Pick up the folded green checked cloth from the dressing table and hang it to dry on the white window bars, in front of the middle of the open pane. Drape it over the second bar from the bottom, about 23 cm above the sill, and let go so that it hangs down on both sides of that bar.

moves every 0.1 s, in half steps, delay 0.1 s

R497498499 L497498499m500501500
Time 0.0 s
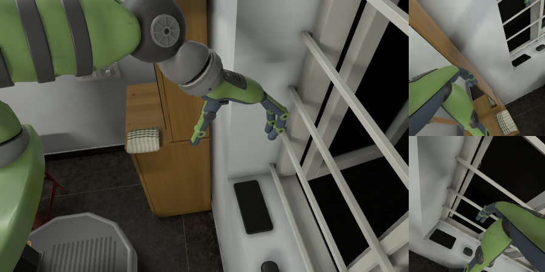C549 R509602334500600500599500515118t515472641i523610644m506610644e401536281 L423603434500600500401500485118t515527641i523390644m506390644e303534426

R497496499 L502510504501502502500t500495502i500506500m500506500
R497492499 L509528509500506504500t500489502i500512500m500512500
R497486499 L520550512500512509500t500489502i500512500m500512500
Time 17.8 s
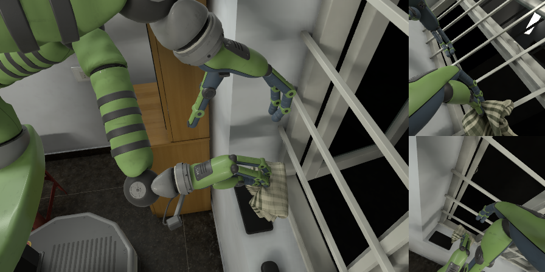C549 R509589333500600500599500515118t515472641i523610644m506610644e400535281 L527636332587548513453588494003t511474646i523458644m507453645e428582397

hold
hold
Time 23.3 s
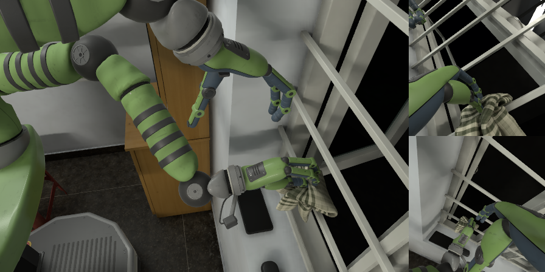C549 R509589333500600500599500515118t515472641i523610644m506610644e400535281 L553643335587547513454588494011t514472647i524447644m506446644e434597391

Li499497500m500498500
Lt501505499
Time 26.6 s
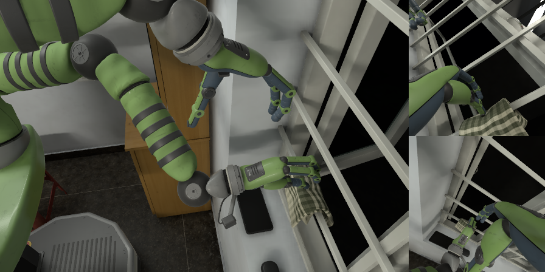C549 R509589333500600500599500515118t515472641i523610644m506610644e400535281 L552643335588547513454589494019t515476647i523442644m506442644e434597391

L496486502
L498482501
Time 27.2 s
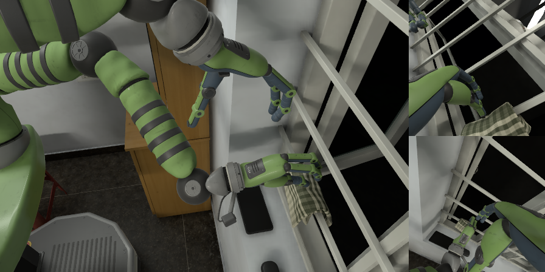C549 R509589333500600500599500515118t515472641i523610644m506610644e400535281 L552640335587547513454588494020t515478647i523442644m506442644e433596392

L491482500t500498500
L483480498
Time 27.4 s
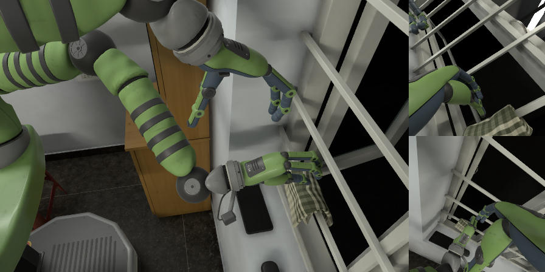C549 R509589333500600500599500515118t515472641i523610644m506610644e400535281 L552639335588547513454588494019t515477647i523442644m506442644e433595392

L474478498
L461474495
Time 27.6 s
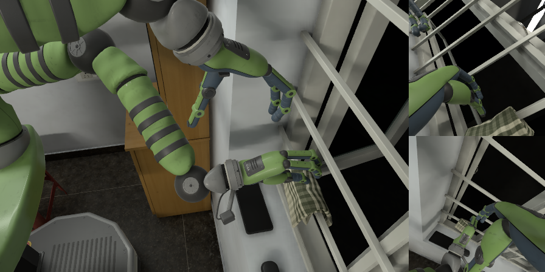C549 R509589333500600500599500515118t515472641i523610644m506610644e400535281 L551637335588547513454588494018t515476647i523442644m506442644e433594393

L452474496
L444480493
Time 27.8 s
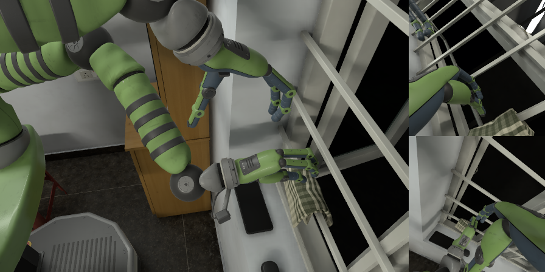C549 R509589333500600500599500515118t515472641i523610644m506610644e400535281 L548635335588546513454589494018t515476647i523442644m506442644e432592393

L443486494
L456492494
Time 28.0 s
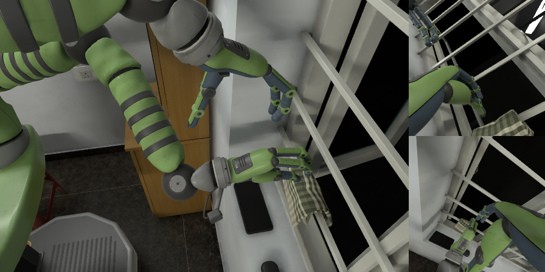C549 R509589333500600500599500515118t515472641i523610644m506610644e400535281 L544634334588547513454589494018t515476647i523442644m506442644e431589394

hold
L488498499
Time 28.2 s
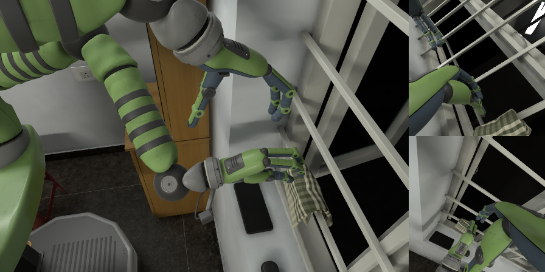C549 R509589333500600500599500515118t515472641i523610644m506610644e400535281 L541634334588547513454589494018t515476647i523442644m506442644e430586395

hold
hold
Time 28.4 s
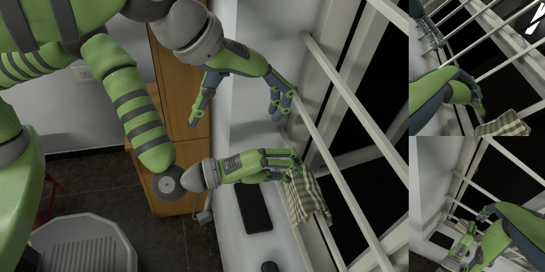C549 R509589333500600500599500515118t515472641i523610644m506610644e400535281 L540634333588547513454588494018t515476647i523442644m506442644e430586395

L496498502
L494498501t500503500i500497500m500497500
L484498499t500509500i500491500m500492500
L470500498t500514500i500486500m500487500
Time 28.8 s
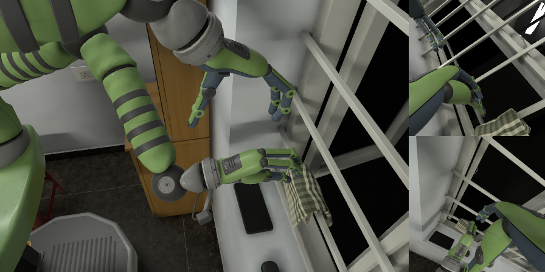C549 R509589333500600500599500515118t515472641i523610644m506610644e400535281 L540634333588547513454588494019t515476647i523442644m506442644e430586395

L452504494t500517499i500484500m500484500
L435508492
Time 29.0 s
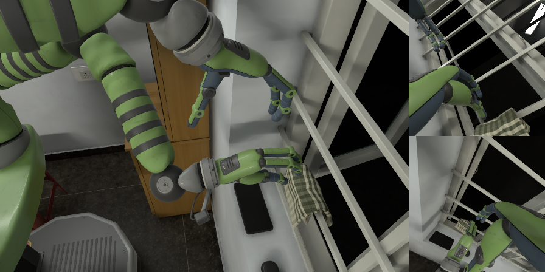C549 R509589333500600500599500515118t515472641i523610644m506610644e400535281 L539634333588547513454588494035t515484647i523434644m506434644e430585395

L425512490e495488507
L418514491
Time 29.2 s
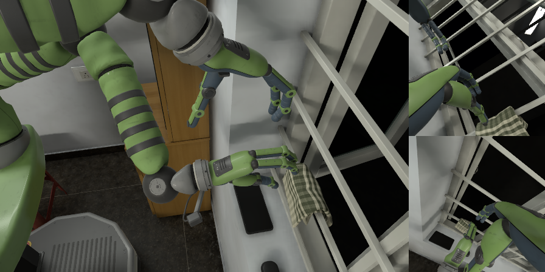C549 R509589333500600500599500515118t515472641i523610644m506610644e400535281 L535634333588547513454588494054t515494646i523424644m506424644e429584396

L420516490
L423516491
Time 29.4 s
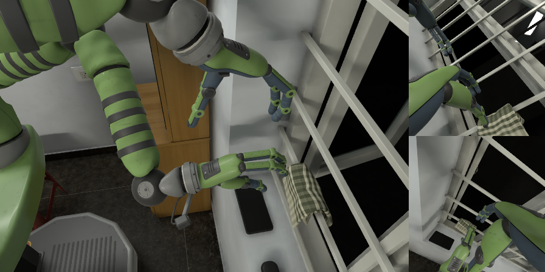C549 R509589333500600500599500515118t515472641i523610644m506610644e400535281 L529636332588547513454589494057t515496646i523423644m506423644e429583396

L435514492
L447510494
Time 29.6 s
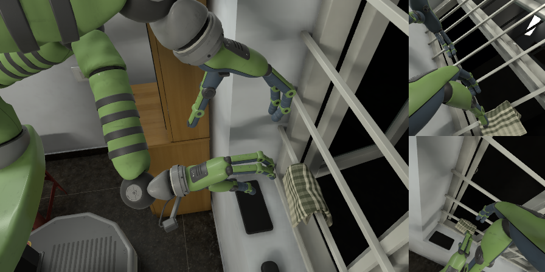C549 R509589333500600500599500515118t515472641i523610644m506610644e400535281 L523637331588547513454588494058t515496646i523423644m506423644e428582396

L464506496
hold
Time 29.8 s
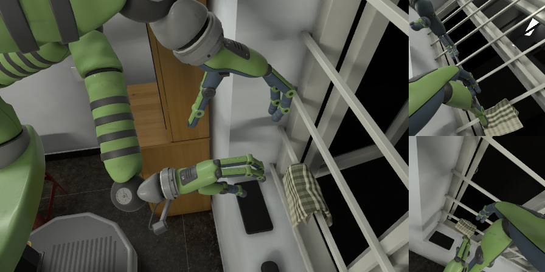C549 R509589333500600500599500515118t515472641i523610644m506610644e400535281 L518638330588547513454589494058t515496646i523423644m506423644e428581396

hold
hold
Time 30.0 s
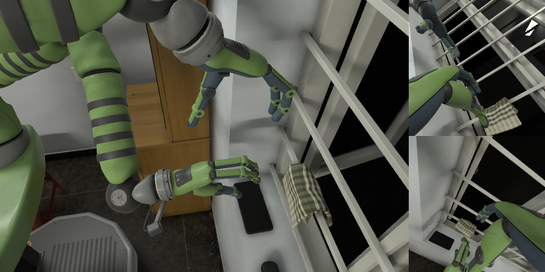C549 R509589333500600500599500515118t515472641i523610644m506610644e400535281 L516639330588547513454589494058t515496646i523423644m506423644e428581396

hold
hold
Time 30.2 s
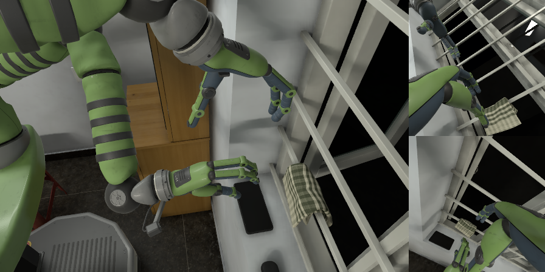C549 R509589333500600500599500515118t515472641i523610644m506610644e400535281 L516639330588547513454588494058t515496646i523423644m506423644e428581396

hold
hold
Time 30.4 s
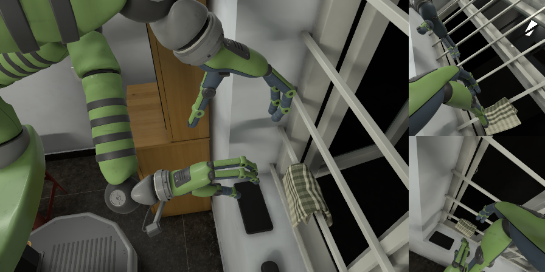C549 R509589333500600500599500515118t515472641i523610644m506610644e400535281 L516639330588547513454588494058t515496646i523423644m506423644e428581396

hold
hold
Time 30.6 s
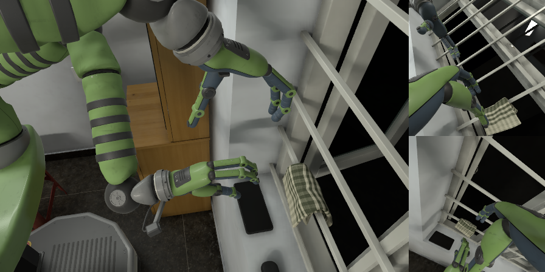C549 R509589333500600500599500515118t515472641i523610644m506610644e400535281 L516639330588547513454588494058t515496646i523423644m506423644e428581396

hold
hold
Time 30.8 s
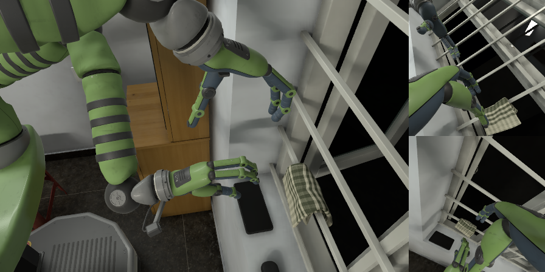C549 R509589333500600500599500515118t515472641i523610644m506610644e400535281 L516639330588547513454588494058t515496646i523423644m506423644e428581396

done
